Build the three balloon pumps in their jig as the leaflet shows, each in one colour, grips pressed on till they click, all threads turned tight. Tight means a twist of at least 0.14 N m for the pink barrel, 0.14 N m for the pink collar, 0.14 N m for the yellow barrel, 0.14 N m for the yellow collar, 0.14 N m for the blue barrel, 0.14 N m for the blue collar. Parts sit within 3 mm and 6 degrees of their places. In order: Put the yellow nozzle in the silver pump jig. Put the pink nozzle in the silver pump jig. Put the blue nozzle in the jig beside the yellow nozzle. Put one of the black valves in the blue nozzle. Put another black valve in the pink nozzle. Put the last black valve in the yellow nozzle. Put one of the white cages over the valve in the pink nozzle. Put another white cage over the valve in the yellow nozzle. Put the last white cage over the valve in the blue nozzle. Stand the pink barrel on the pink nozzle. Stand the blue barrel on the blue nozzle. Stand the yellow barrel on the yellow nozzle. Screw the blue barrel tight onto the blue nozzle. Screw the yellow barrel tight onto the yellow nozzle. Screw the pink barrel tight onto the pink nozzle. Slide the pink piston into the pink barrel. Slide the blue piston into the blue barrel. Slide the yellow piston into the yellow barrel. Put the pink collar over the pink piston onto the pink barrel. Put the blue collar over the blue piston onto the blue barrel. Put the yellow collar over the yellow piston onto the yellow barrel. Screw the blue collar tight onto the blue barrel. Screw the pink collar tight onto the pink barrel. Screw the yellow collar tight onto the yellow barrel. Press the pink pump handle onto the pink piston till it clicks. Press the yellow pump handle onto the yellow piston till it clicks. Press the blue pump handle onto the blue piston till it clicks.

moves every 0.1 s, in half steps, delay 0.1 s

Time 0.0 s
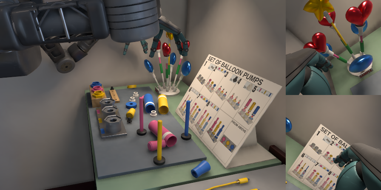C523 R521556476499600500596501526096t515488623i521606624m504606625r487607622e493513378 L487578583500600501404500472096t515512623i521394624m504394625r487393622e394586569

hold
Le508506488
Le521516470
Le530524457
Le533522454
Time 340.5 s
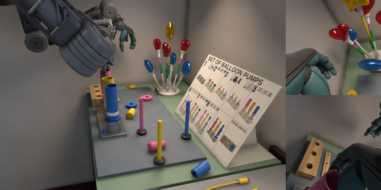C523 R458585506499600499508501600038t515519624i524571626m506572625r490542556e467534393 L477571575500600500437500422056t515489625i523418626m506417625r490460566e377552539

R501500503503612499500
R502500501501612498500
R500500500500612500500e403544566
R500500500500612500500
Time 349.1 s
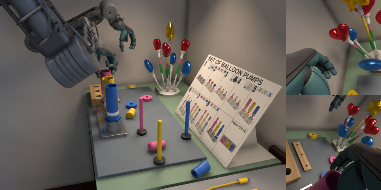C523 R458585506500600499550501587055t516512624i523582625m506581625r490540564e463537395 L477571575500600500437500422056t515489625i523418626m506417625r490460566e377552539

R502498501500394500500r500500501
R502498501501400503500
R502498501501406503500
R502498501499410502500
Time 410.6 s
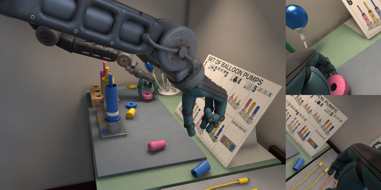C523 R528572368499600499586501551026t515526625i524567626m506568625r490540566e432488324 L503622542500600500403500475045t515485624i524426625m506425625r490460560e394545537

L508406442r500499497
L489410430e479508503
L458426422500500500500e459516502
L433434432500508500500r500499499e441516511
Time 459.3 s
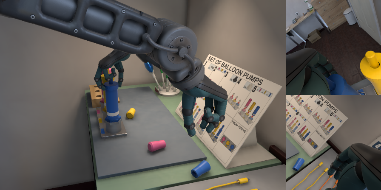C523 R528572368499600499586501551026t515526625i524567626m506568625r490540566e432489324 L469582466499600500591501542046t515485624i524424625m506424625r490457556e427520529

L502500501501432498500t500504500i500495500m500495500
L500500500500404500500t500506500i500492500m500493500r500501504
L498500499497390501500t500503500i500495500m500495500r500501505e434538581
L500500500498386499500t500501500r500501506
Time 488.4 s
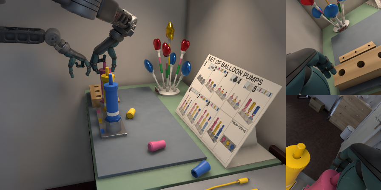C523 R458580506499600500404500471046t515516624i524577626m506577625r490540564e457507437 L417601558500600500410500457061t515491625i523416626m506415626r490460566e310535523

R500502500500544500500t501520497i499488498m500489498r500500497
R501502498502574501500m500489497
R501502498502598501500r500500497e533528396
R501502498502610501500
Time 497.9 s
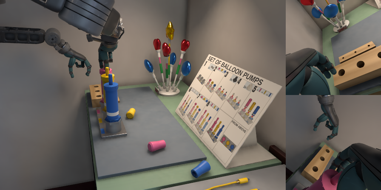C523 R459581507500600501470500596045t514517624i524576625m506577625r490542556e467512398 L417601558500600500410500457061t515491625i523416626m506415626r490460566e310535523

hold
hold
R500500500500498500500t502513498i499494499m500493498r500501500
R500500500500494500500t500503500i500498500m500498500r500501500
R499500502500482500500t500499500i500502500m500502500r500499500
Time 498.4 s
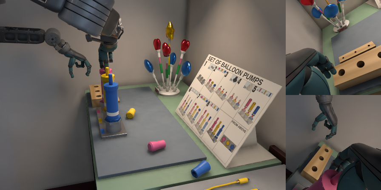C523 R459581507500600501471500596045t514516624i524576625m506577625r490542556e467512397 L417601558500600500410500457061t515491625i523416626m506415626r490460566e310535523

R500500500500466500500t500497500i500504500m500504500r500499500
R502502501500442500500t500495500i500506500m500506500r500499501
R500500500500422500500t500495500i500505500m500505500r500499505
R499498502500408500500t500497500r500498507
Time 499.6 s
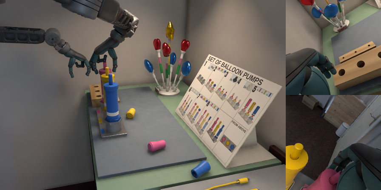C523 R458581507498600501403499475059t515510624i524583625m506584625r490540566e457507437 L417601558500600500410500457061t515491625i523416626m506415626r490460566e310535523

hold
hold
Rt500505500i500495500m500495500
Rt500505500
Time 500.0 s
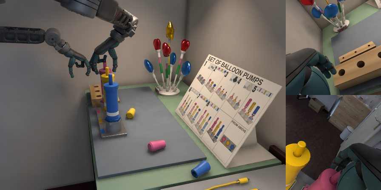C523 R458581507498600500404499471058t515510624i524583625m506584625r490540566e456506438 L417601558500600500410500457061t515491625i523416626m506415626r490460566e310535523

Rt500505500i500495500m500495500
Rt500504500i500495500m500495500
Rt500504500i500499500m500495500
Rt500499500i500501500m500498500
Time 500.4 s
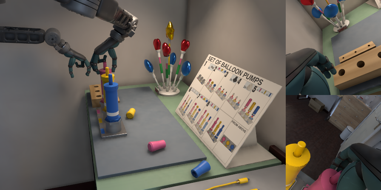C523 R458581507499600500404499471048t515515624i524578625m506578625r490540566e456506438 L417601558500600500410500457061t515491625i523416626m506415626r490460566e310535523

Rt501507499i499497500m500498499r500500499
Rt501515498i499493499m500494498r500500497
R501500498500504500500t501520497i499490499m500491498
R500500500500520500500m500491498r500500497
R500500500500540500500t501519496i499489498m500490497r500500497
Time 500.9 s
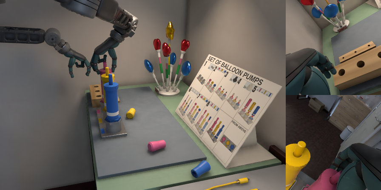C523 R458581507499600500404499473045t515517624i524577625m506576625r490540563e457507437 L417601558500600500410500457061t515491625i523416626m506415626r490460566e310535523

R500500500500570500500e535514428
R500502500500596500500r500500497
R503502499502608501500
R501502498502610501500t503520497i499490499r500501497e527516384
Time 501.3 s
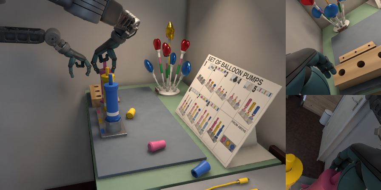C523 R459581507500600500401500516044t514516624i524576625m506576625r490540560e462509425 L417601558500600500410500457061t515491625i523416626m506415626r490460566e310535523

R500502500502606501500
R502500501502600501500
R500502500504588502500m500491498r500501499
R500502500504576502500e510492452
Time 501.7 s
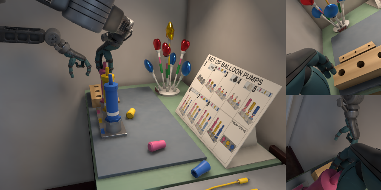C523 R459581507500600500444500583044t515516624i524576625m506576625r490541557e467511401 L417601558500600500410500457061t515491625i523416626m506415626r490460566e310535523

R497500501504550502500
R499500502502524501500t502520496r499501499
hold
hold
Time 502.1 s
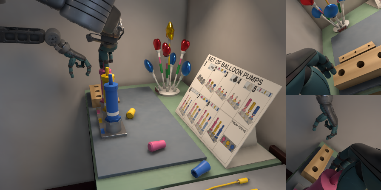C523 R459582507500600501471499596044t515516624i524576626m506576625r490542556e468510398 L417601558500600500410500457061t515491625i523416626m506415626r490460566e310535523

hold
R499500502501498498500t501513498i499493499m500494499
R499500502500494500500t500503500i500498500m500498500
R500500500500482500500t500499500i500502500m500501500
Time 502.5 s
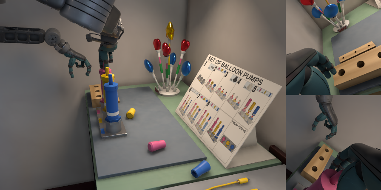C523 R459581507500600500470500595046t515516624i524577626m506576625r489543556e468510398 L417601558500600500410500457061t515491625i523416626m506415626r490460566e310535523

R502500501500466500500t500497500i500504500m500504500
R500500500500444500500t500494500i500507500m500507500r500499501
R499500502500426500500m500507500r500499505
R500500500500410500500t500497500m500504500
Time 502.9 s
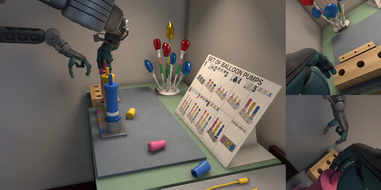C523 R459581507500600500439500579058t515510624i524583626m506583626r489542558e467511404 L417601558500600500410500457061t515491625i523416626m506415626r490460566e310535523

R500500500501398498500i499500500m500501500r501499505
R500500500499390497500t500501500r501499505
R499498502498388499500e468474620
R499498502498396499500r500499503
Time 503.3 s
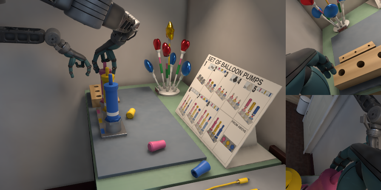C523 R459581507499600501401499517058t515510624i524583626m506584625r490541564e463509424 L417601558500600500410500457061t515491625i523416626m506415626r490460566e310535523

R500498500498412499500
R501500498497438496500
R503500499497468496500
hold
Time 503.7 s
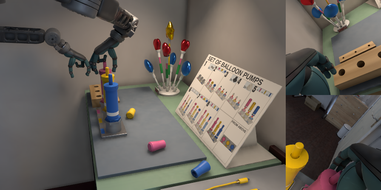C523 R458581507499600501404499473058t515510624i523583626m506584625r490540566e457506437 L417601558500600500410500457061t515491625i523416626m506415626r490460566e310535523

hold
R500500500500500500500
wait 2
Rt500505500i500496500m500495500
hold
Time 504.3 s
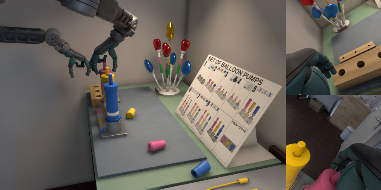C523 R459581507499600500404499471058t515510624i523583626m506584626r490540566e456506439 L417601558500600500410500457061t515491625i523416626m506415626r490460566e310535523

Rt500505500i500496500m500495500
Rt500504500i500495500m500495500
Rt500504500i500495500m500495500
Rt500499500i500499500m500499500
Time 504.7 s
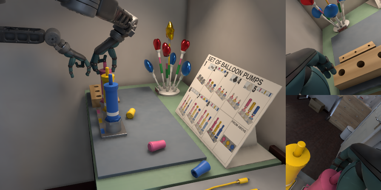C523 R458581507499600500404499471048t515515625i524578626m506577626r490540566e456506439 L417601558500600500410500457061t515491625i523416626m506415626r490460566e310535523

Rt501507499i500497499m500498499
Rt501515498i499494499m500494498r500500497
R500502500500502500500t502521496i499491498m500491497
R500502500500518500500r500500497
R500500500500538500500t501520496i499489498m500490497r500500497e523504462
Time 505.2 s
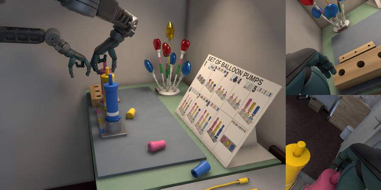C523 R458581507499600500403499475045t515517624i524578625m506576625r490540563e457506438 L417601558500600500410500457061t515491625i523416626m506415626r490460566e310535523

R501502498500568500500m500490498
R501502498500594500500r500500497
R501502498502608501500e539522383
R501502498502610501500r500501497
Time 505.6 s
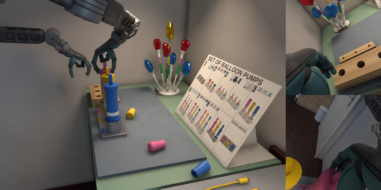C523 R459581507500600500403500524044t514517624i524577625m506576625r490540560e462509426 L417601558500600500410500457061t515491625i523416626m506415626r490460566e310535523

R502502501504606502500
R499502502504598502500e516500412
R500502500504588502500r500501499
R500502500502578501500
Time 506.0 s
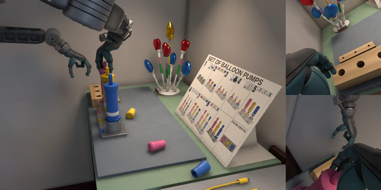C523 R459581507500600500442500581044t514517624i524577625m506576625r490541557e467510405 L417601558500600500410500457061t515491625i523416626m506415626r490460566e310535523

R499502502502556501500
R496502503502528501500t503519497r500501499
R499502502
hold
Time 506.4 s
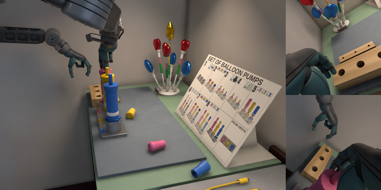C523 R459582507500600500471500596044t514517624i524577625m506576625r490542556e469509399 L417601558500600500410500457061t515491625i523416626m506415626r490460566e310535523

hold
R500502500502498501500t501515497i499493499m500493498
R500500500500494500500t500505500i500498500m500498500
R502500501500482500500t500499500i500501500m500501500
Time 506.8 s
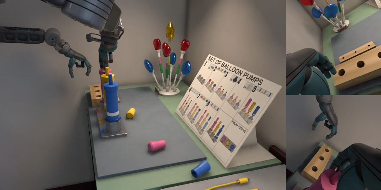C523 R459582507500600501471499596045t515516624i524577625m506576625r490543556e469509399 L417601558500600500410500457061t515491625i523416626m506415626r490460566e310535523

R501500503500466500500t500497500i500503500m500503500
R499502502500444500500t500496500i500505500m500505500
R499500502500424500500t500495500i500506500m500507500r500498504
R499500502500410500500i500503500r500497506
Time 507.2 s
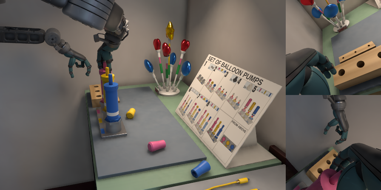C523 R459582507500600500438500579055t515511624i524582625m506581625r490542557e468510405 L417601558500600500410500457061t515491625i523416626m506415626r490460566e310535523

R499498502500400500500t500499500r500498507
R498500499500392500500r500500506e477486607
R500500500499388497500r500500504
R502498501499394497500
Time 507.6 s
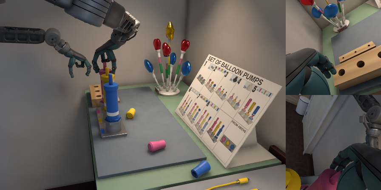C523 R459582507499600501402499518058t515510624i524583625m506584625r490540565e463508425 L417601558500600500410500457061t515491625i523416626m506415626r490460566e310535523

R500498500498410499500r500500501
R501500498498438499500
R501502498497468496500
R503500499
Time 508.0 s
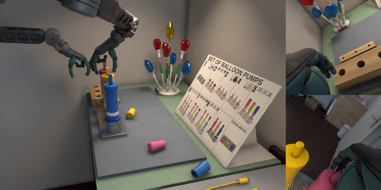C523 R458581507498600501404498473058t515510624i524583625m506584625r490540566e457506437 L417601558500600500410500457061t515491625i523416626m506415626r490460566e310535523

hold
hold
Rt500505500i500495500m500495500
hold
Rt500505500i500495500m500495500
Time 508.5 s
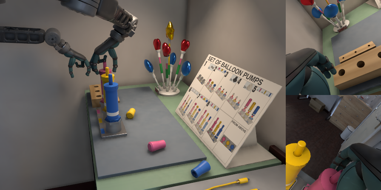C523 R459581507499600500404499471056t515511624i524582625m506583625r490540566e456506439 L417601558500600500410500457061t515491625i523416626m506415626r490460566e310535523

Rt500504500i500495500m500495500
Rt500504500i499500500m500495500
Rt500499500i500501500m500495500
Rt500503500i500498500m500499500
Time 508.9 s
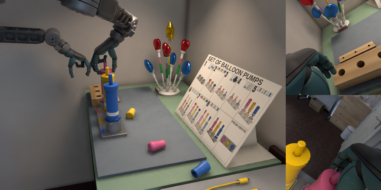C523 R459581507499600500404499471047t515515625i524579625m506577626r490540566e456506439 L417601558500600500410500457061t515491625i523416626m506415626r490460566e310535523

Rt500512498i500493499m500495498r500500498
Rt501520497i499490499m500493498r500500497
Rt501520496m500491497r500500497
R500500500500502500500t501520496i499489498m500490497r500500497
R500500500502518501500r500500497
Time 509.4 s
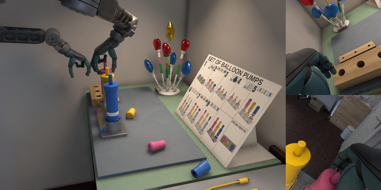C523 R459581507500600500404499472044t515517624i524577625m506576625r490540562e456506439 L417601558500600500410500457061t515491625i523416626m506415626r490460566e310535523

R500500500502538501500r500500497e525504463
R501502498500568500500r500501497
R502502501500594500500
R500502500502608501500t503520497i498490499r500501498e539522383
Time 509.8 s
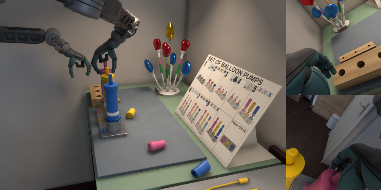C523 R459581507500600500400500505044t514517624i524577625m506576625r490541559e460507432 L417601558500600500410500457061t515491625i523416626m506415626r490460566e310535523

R500502500504610502500
R500502500504604502500r500501498e525506399
R500502500504598502500
R500502500504588502500
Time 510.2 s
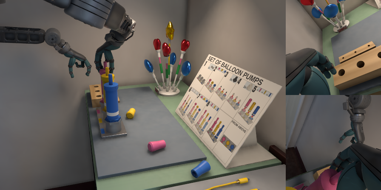C523 R459582507501600500436501577044t515517624i524577625m506575625r490542556e468509406 L417601558500600500410500457061t515491625i523416626m506415626r490460566e310535523

R499502502504578502500
R497502501504556502500e509486473
R497502501502528501500
R499500502502508501500
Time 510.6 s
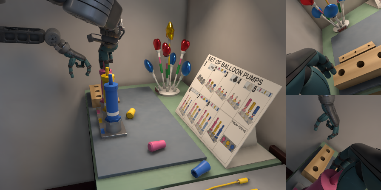C523 R459582507500600501470500595044t515516624i524577625m506575625r490542556e469507400 L417601558500600500410500457061t515491625i523416626m506415626r490460566e310535523

hold
hold
R501502503502498501500t502515498i499492499m500493499r500501500
R501500503500494500500t501505500i500497500m500498500r500501500
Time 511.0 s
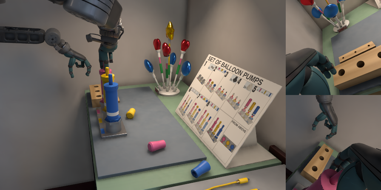C523 R459582507500600500471500596044t515516624i524577625m506575625r490542556e470506399 L417601558500600500410500457061t515491625i523416626m506415626r490460566e310535523

R499500502500482500500t500499500i500501500m500501500r500499500
R500502500500466500500t499497500i500503500m500503500r500499500
R500502500500444500500t499496500i500505500m500505500
R500500500500426500500t499495500i500506500m500507500r500499504
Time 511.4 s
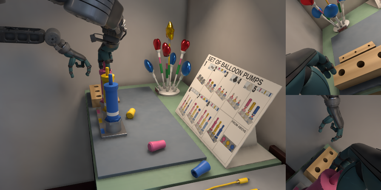C523 R459582507500600500450500587051t515513625i524580626m506579626r490542556e469507403 L417601558500600500410500457061t515491625i523416626m506415626r490460566e310535523

R499498502500410500500i500504500r500498506
R499500502500398500500t500499500r500498506
R499500502500392500500r500499505
R500500500498388499500r500500504e465480618
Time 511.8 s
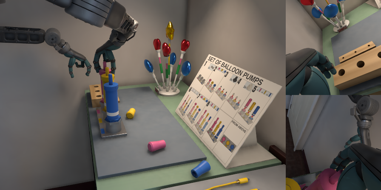C523 R459582507499600501407499536059t515510625i524584626m506584626r490540563e465509419 L417601558500600500410500457061t515491625i523416626m506415626r490460566e310535523

R500498500499396497500
R502498501499412497500e454488594
R501500498498438499500
R501500498498468499500
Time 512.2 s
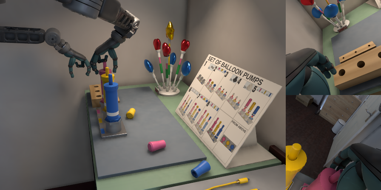C523 R458581507498600501403498476059t515510625i524584626m506584626r490540566e457507438 L417601558500600500410500457061t515491625i523416626m506415626r490460566e310535523

hold
hold
R500500500499500497500
hold
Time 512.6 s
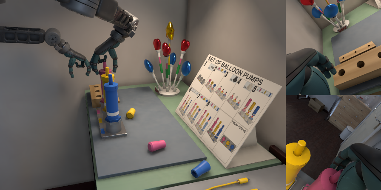C523 R459581507499600500404499471059t515510625i524584626m506584626r490540566e456506439 L417601558500600500410500457061t515491625i523416626m506415626r490460566e310535523

hold
Rt500504500i500496500m500495500
hold
Rt500504500i500495500m500495500
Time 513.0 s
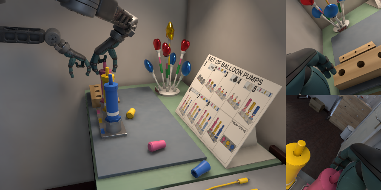C523 R459581507499600500404499471053t515513625i524581626m506580626r490540566e456506439 L417601558500600500410500457061t515491625i523416626m506415626r490460566e310535523

Rt500504500i500495500m500495500
Rt500504500i500495500m500495500
Rt500499500i500499500m500495500
Rt500504499i500498499m500498499
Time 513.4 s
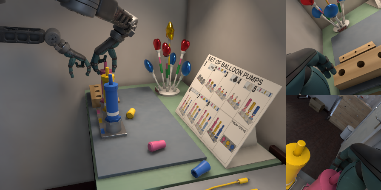C523 R459581507499600500404499471047t515515625i524577626m506576626r490540566e456506439 L417601558500600500410500457061t515491625i523416626m506415626r490460566e310535523

Rt501512498i499495499m500496498r500500498
Rt501520497i499491499m500493498r500500497
Rt501520497i499490499m500492498r500500497
R500500500500502500500t502520497i499489499m500490498r500500497
R500500500500518500500i499488498r500500497
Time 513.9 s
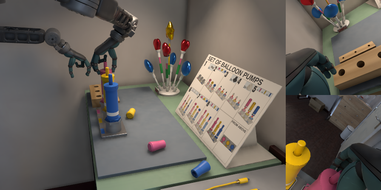C523 R459581507499600500404499471045t515517624i524577625m506576625r490540563e456506439 L417601558500600500410500457061t515491625i523416626m506415626r490460566e310535523

R500502500500538500500r500500497
R503502499500568500500r500501497
R502502501502594501500e540524399
R503502499502608501500
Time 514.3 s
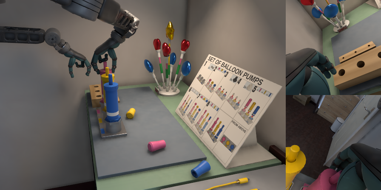C523 R459581508500600500400500496044t515516625i524576625m506575625r490540559e459508432 L417601558500600500410500457061t515491625i523416626m506415626r490460566e310535523

R501502498502610501500t502520496r500501498
R500502500504606502500e520514394
R500502500504602502500
R500502500504590502500i499490498r500501499
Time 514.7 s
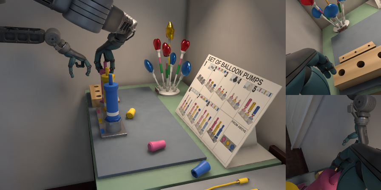C523 R459582507500600500424500565044t515516624i524576625m506575625r490542557e466512410 L417601558500600500410500457061t515491625i523416626m506415626r490460566e310535523

R497502501504578502500
R497502501504552502500
R499500502502526501500e503496488
hold
